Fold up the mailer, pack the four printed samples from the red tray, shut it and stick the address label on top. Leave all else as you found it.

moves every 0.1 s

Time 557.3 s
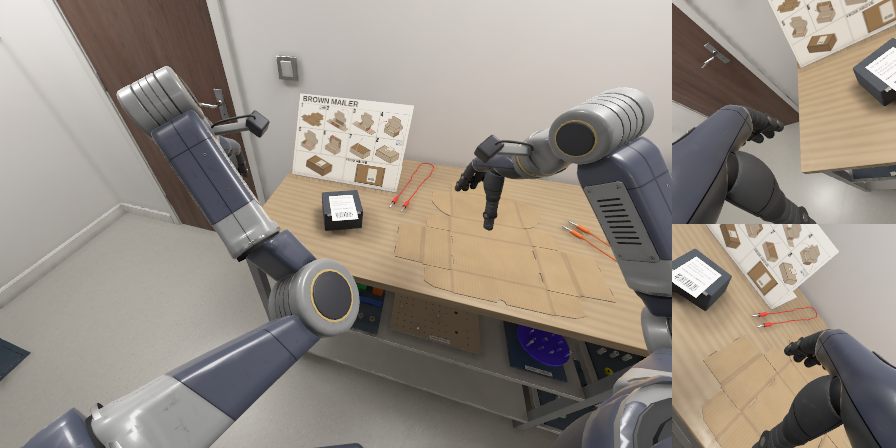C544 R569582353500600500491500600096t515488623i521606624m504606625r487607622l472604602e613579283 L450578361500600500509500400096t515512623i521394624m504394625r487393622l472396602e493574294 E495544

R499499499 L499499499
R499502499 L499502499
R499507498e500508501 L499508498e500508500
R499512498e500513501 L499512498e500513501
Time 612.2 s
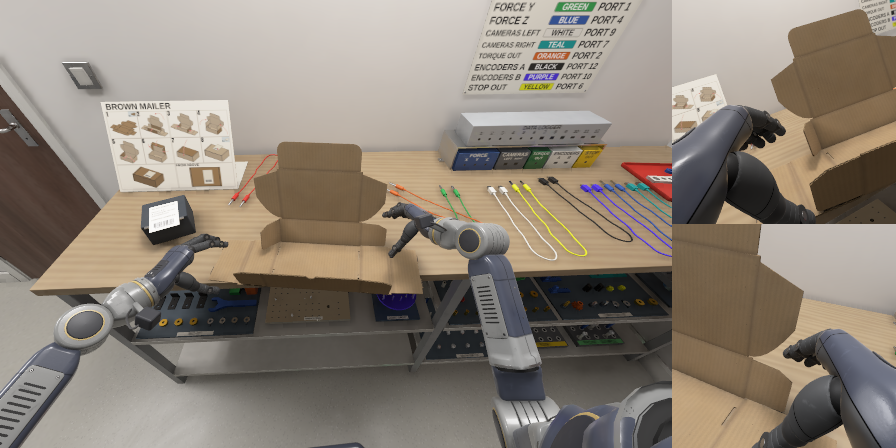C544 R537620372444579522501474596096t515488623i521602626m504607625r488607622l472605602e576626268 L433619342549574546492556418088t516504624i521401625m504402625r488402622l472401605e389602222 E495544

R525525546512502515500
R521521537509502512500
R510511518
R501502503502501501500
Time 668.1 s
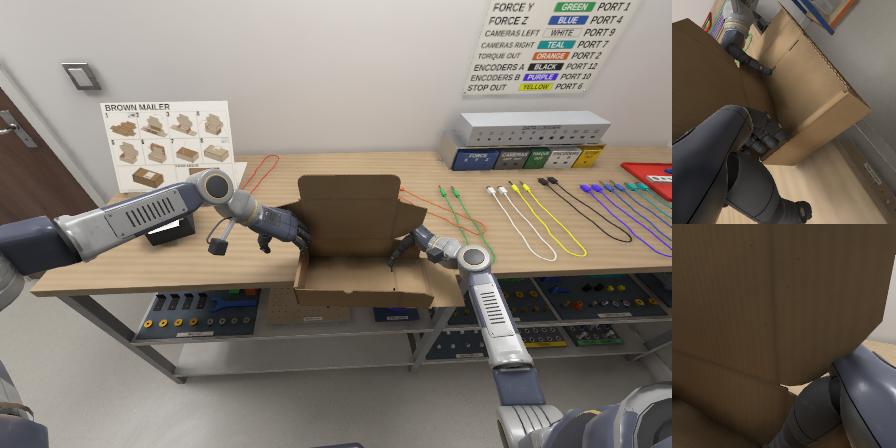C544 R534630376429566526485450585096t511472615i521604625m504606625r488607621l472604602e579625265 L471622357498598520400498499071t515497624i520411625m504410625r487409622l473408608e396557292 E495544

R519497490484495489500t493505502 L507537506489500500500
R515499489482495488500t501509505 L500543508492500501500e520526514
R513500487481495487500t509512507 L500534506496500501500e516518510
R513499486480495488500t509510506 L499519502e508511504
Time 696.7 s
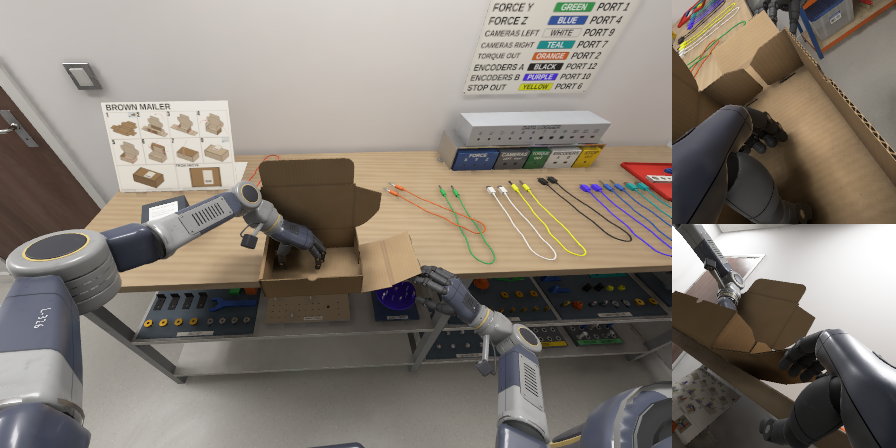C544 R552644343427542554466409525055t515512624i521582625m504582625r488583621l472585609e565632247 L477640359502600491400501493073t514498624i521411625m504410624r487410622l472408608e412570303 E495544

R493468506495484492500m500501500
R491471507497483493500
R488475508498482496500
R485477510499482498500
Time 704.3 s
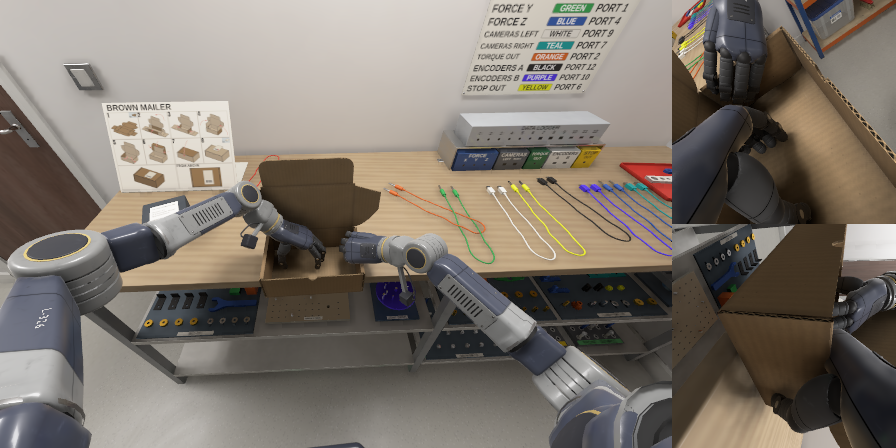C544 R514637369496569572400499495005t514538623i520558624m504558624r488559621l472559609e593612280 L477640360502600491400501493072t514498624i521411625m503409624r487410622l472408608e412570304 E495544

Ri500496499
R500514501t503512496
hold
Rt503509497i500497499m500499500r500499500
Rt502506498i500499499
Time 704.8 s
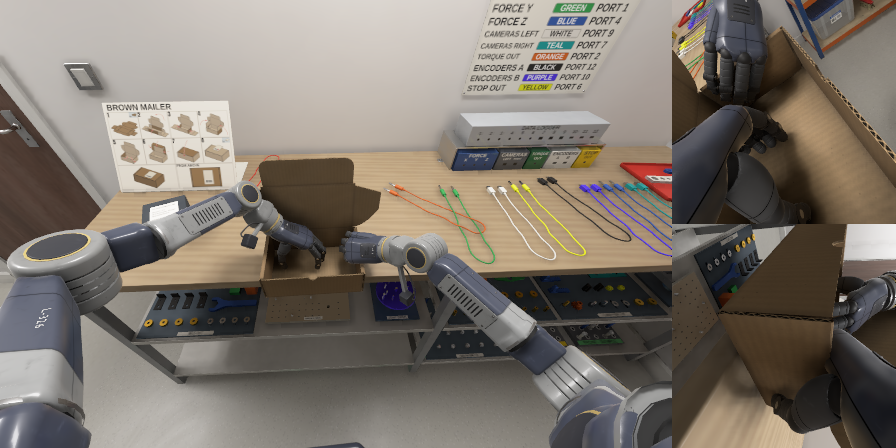C544 R514637369496569572400499495005t514538623i520558624m504559624r488559621l472559609e593611280 L477640360502600491400501493072t514498624i521411625m503409624r487410622l472408608e412570304 E495544

R499514502t502504499i501500500m500500501l501500500
R500515502t502503499i500501500
Rt502503500m500501500
R500515502t502502500
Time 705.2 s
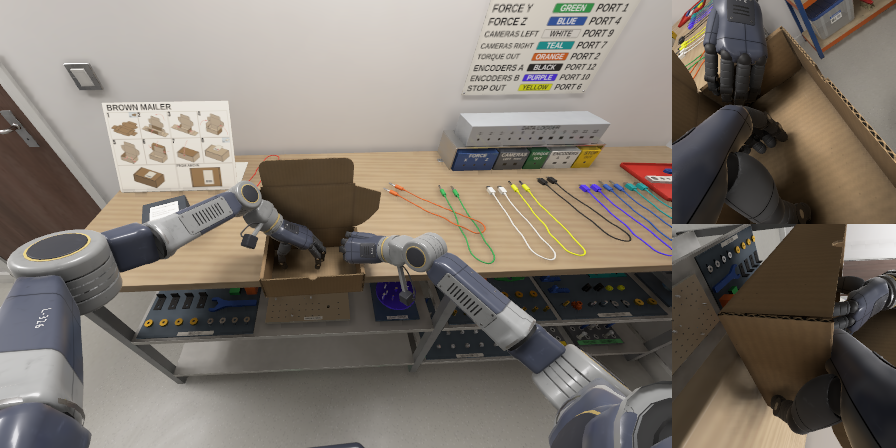C544 R514637369496570571400499495008t513536623i521559624m504559625r488558622l473559609e593611281 L477640360502600491400501493072t514498624i521411625m503409624r487410622l472408608e412570304 E495544

Ri500501501
Rt502502500l500501500
hold
hold
R500510503504499499500m500499500
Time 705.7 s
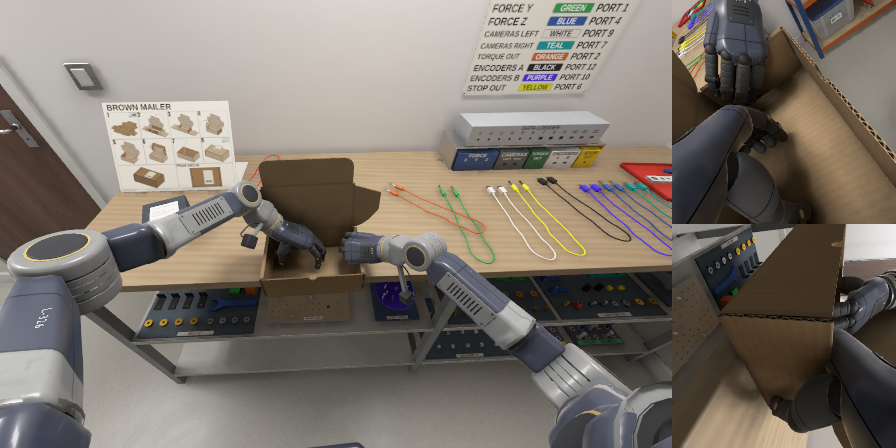C544 R514637369495571570400499495009t514535624i521560625m504560624r488558621l473560609e593611281 L477640360502600491400501493072t514498624i521411625m503409624r487410622l472408608e412570304 E495544

R500506503t501500500i500502500m500502501r500503500l499503501
R500502503503499499500t501491500i500510500m500510501r500510501l499511501
R500497503502499499500t500482501i500516501m500517501r500518500l500514501
R500489501497499500500t500482500i500516500l501514500
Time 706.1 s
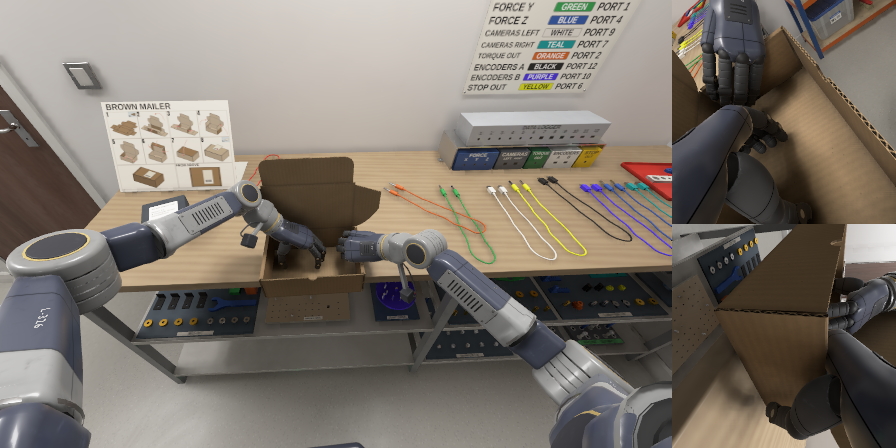C544 R514636369495571570400500493033t515524625i521572626m504572626r488571622l472572610e593610281 L477640360502600491400501493072t515498624i521411625m504410624r487410622l472408608e412570303 E495544

R500482497490500500500t500488500m500510500r500511499l501511499
R499478493485500499500r500505500l500507499
R498476492483500499500 L497510496500501501500
R498475493483500499500 L497503497506500501500
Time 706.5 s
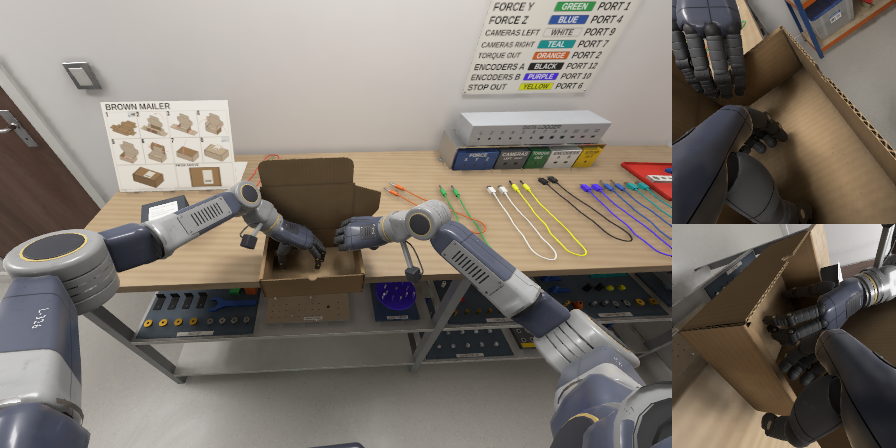C544 R514628366496584555400500493048t515516624i521579625m504578626r488579622l472580609e594602290 L477640359502600491400501494072t515498624i521411625m504410624r487410622l472408608e411570302 E495544

R499476493483500498500 L497496498512499502500
R504476493483500498500 L497495500516499502500m500501501
R512476491485500499500e503477513 L497496503517500501500t500501500i500499500
R525477490489500500500e510482503 L496501507516500501500
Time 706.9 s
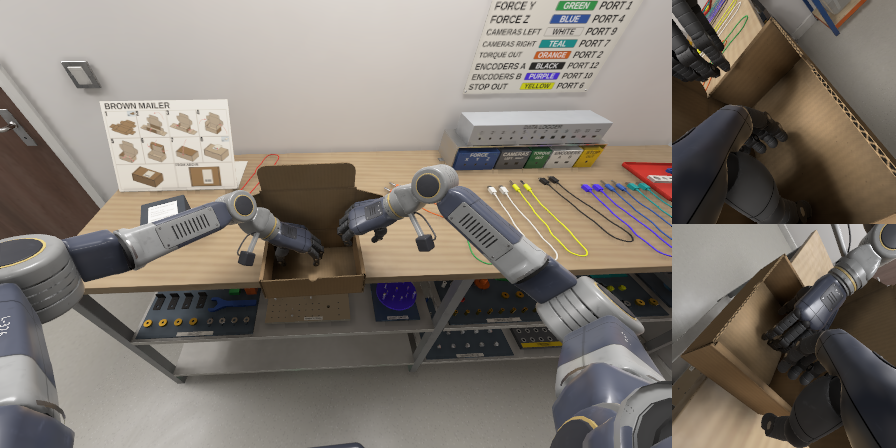C544 R518617361498595531400500493048t515516624i521579625m504579626r488579622l472580609e595591297 L476639361499599516400500493071t515496624i521410625m504410625r487410622l472408608e404567297 E495544

R537480490492500500500e515487495 L496505511515500501500
R543481490493500500500e517489491 L497506516511500501500
R542483491493500499500 L496506522507500501500
R526490495 L497506528e517509510
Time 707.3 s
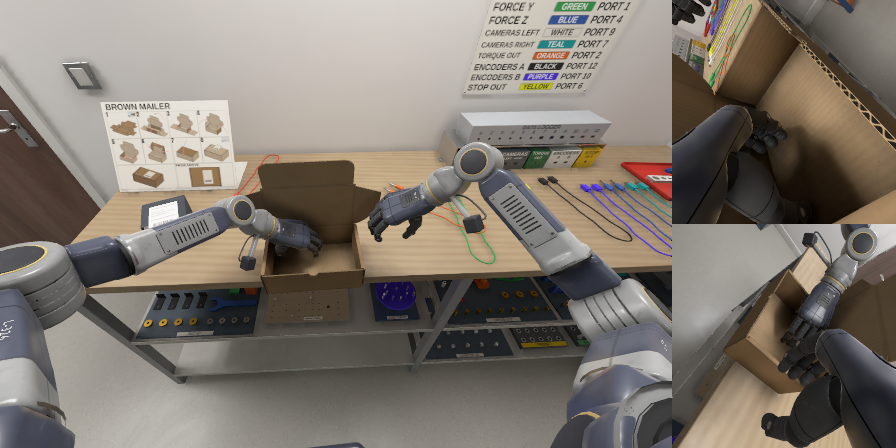C544 R535608357498598521400500493048t515516624i521579625m504579626r488579622l472580609e602586295 L474639370499595531400501493073t515497624i521408625m504410625r487410622l473408608e403570297 E495544

L497505531i500502500e522508512
L497505532i500503500e526508514
L497502528e525504513
L497486512i501504501e509492507
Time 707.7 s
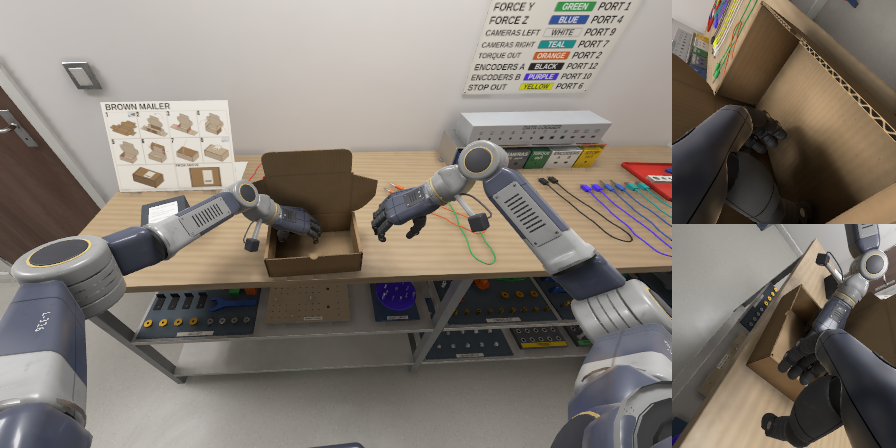C544 R536609357499598520400500493048t515516624i521579625m504579626r488579622l472580609e603586293 L473639382499595530400501493072t515497624i521409625m504410625r487410622l473408608e412572301 E495544

R500500499 L499468495e491480498
L500456485i500501500e484472495
L501455483i500499500e486471494
L501456484e488473494
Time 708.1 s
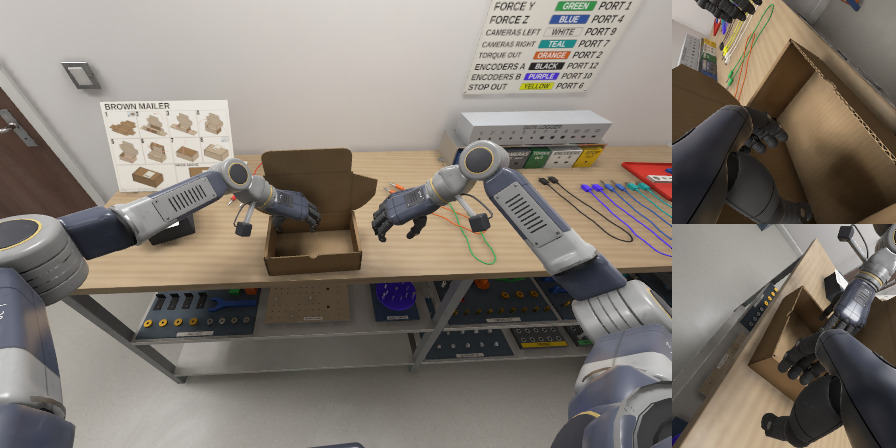C544 R536609357499598521400500493048t515516624i521579625m504579626r488579622l472580609e603586293 L474621376498595531400500493072t515497624i521411625m504410625r487410622l472408608e406561299 E495544

L501459486e492475495
L501476491e496485497
hold
L499500499
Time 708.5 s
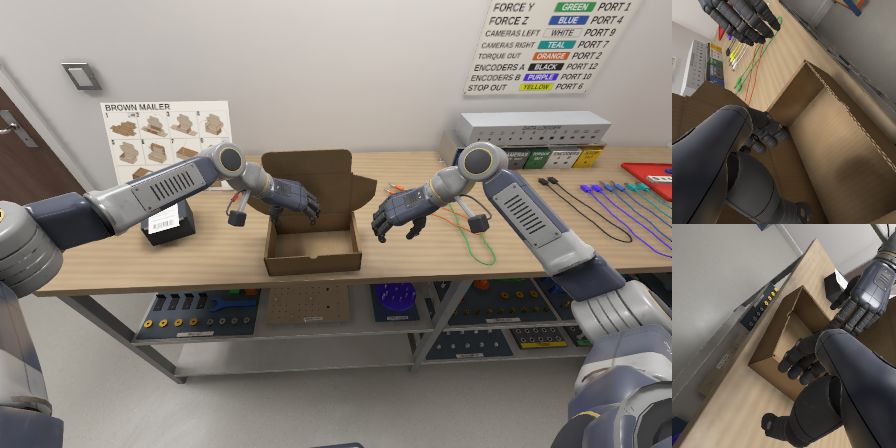C544 R536609357499598520400500493048t515516624i521579625m504579626r488579622l472580609e603586293 L474613374498595530400500493072t515497624i521410626m504410625r487410622l472408608e403554297 E495544

L499500499
hold
hold
R500499498
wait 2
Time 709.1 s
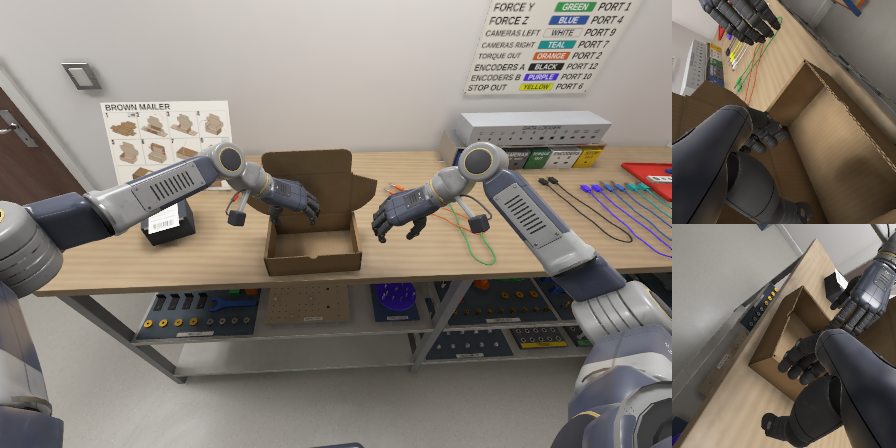C544 R536609356499598521400500493048t515516624i521579625m504579626r488579622l472580609e603586293 L474613374498595530400500493072t515497624i521410626m504410625r487410622l472408608e403554297 E495544

E498500
E483497
E455491
E422485
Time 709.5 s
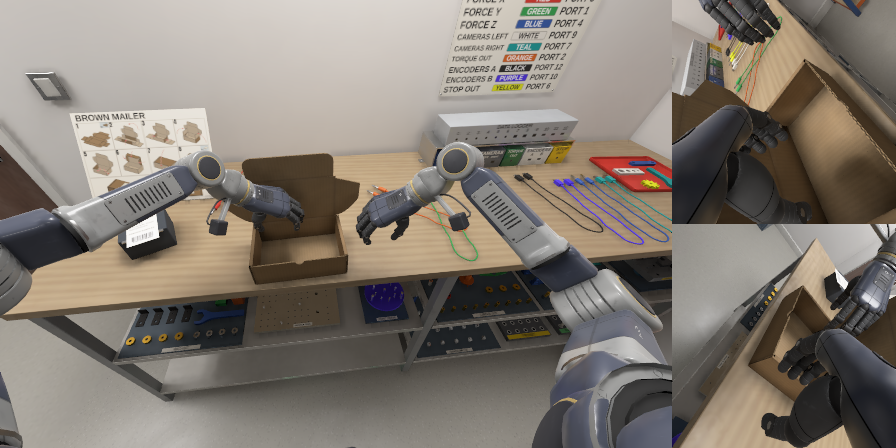C543 R522610359497598520402500482048t515516624i521579625m504579626r488579622l472580609e596587303 L459613370494595530402500482072t515497624i521410626m504410625r487410622l472408608e397555286 E489543

E391479
E371475
E364473
E371475
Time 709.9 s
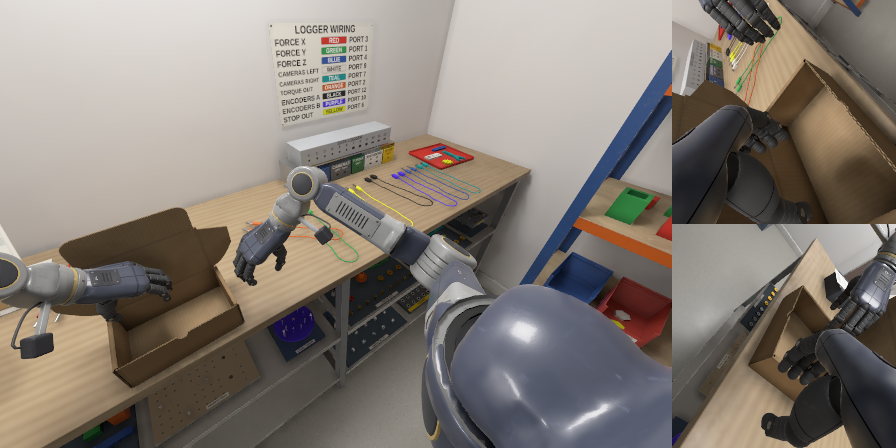C537 R451612350487598515425500434048t515516624i521579625m504579626r488579622l472580609e543589340 L392616326480595523425500433072t515497624i521410626m504410625r487410622l472408608e382557222 E457537

E392479
R501499499 E424486
hold
hold
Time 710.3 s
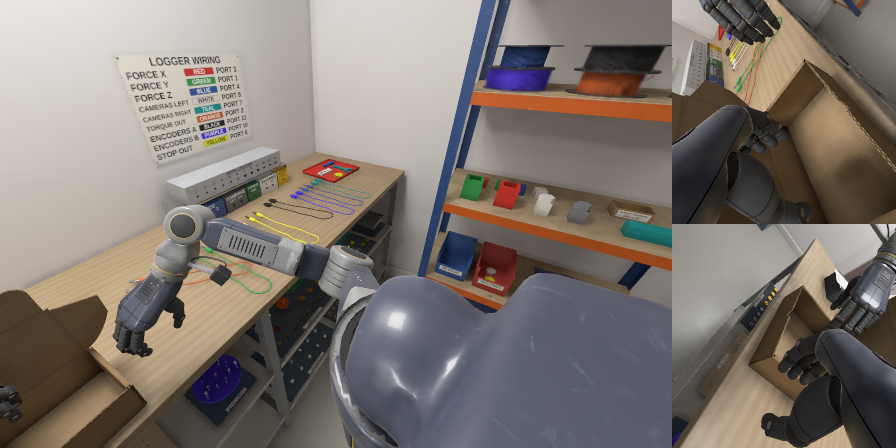C534 R415613327482598510450500413048t515516624i521579625m504579626r488579622l472580609e506590348 L366617286474595515450500413072t515497624i521410626m504410625r487410622l472408608e390558185 E439533

hold
hold
hold
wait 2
R505499516499511500500t500493500i500506500m500507500r500507500l500507500 L510493480501499500500t500504500i500496500m500496500r500496500l500496499
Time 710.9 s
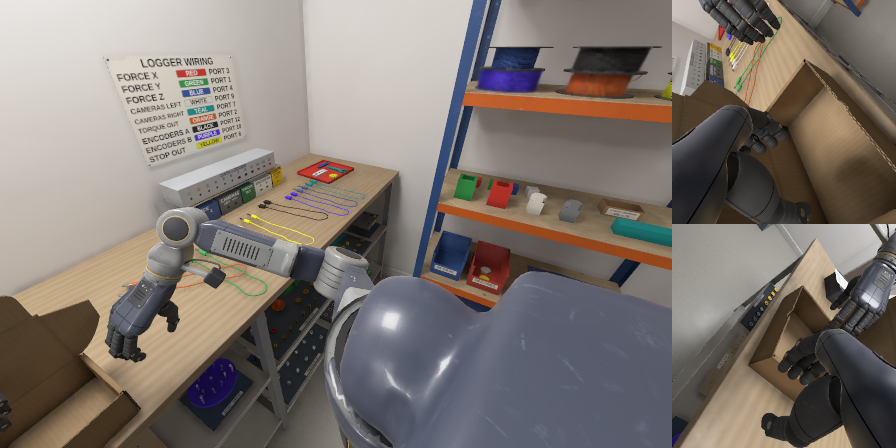C533 R414613327482598510450500414048t515515624i521579625m504579626r488579622l472581609e504590347 L366617283473595515451500413072t515497624i521410626m504410625r487409622l472408608e391558183 E438533

R510498533497521500500t500485500i500515500m500515500r500515500l500514498 L519487461502497500500
R513497538497524500500 L519482454504494500500e511487448
R512498537497525500500 L515480455506492499500e516486449
R511499538497525500500l500502499 L509478457507489498500e520490450
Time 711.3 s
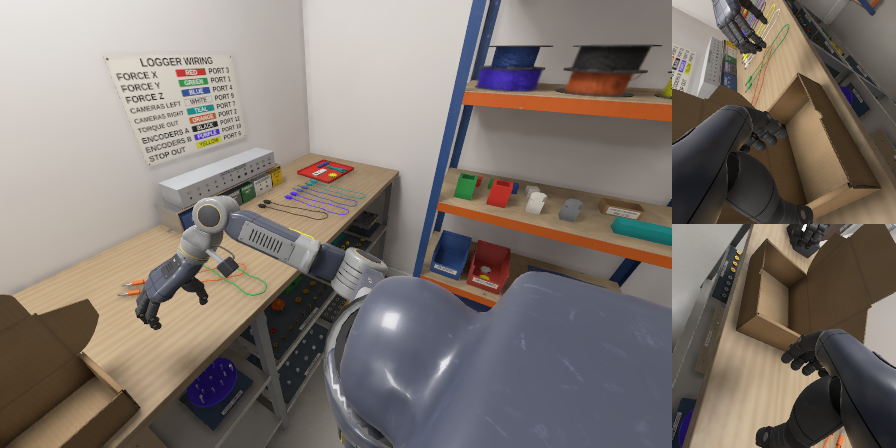C533 R419612345487598511421496438077t515501624i521593625m504593626r487593622l472594607e513592348 L373608264472594519461507408079t515501624i521406626m504406625r487406622l473406607e395552161 E438533

R510499539498524500500 L504475459509486497500e525491450
R510498539498524500500 L500473460511484497500e530492451
R511498539497524500500l500499500 L497471460511482497500e533494455
R511498539497525500500l501499501 L497470460512482497500e537495458
